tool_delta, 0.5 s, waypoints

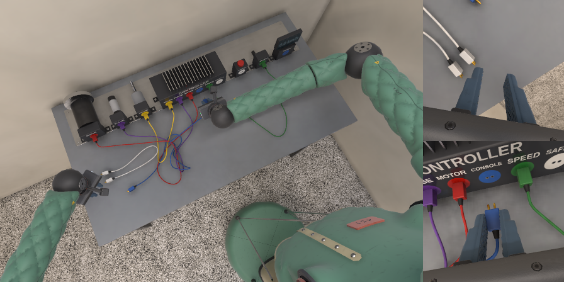R -14 1074 478, -30 74 60, 90 0 44, 17. L -429 1033 98, 0 100 0, -45 0 -89, 28. Base. Camera 1141, 1 96 27, 100 -1 0

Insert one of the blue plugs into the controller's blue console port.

R514503536500500500483 L500500500 B500500500
